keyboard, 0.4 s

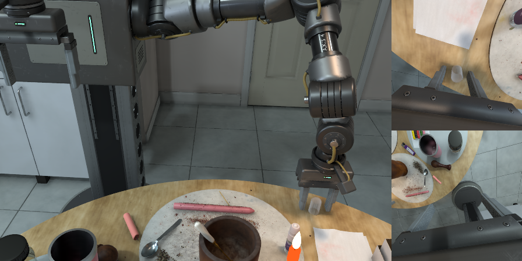R -274 277 580, 0 100 0, -100 0 7, 110. L 290 609 602, 0 100 0, -100 0 7, 50. Camera 630, 1 55 83, 100 -1 0

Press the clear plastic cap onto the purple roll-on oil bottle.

L> f1 x35
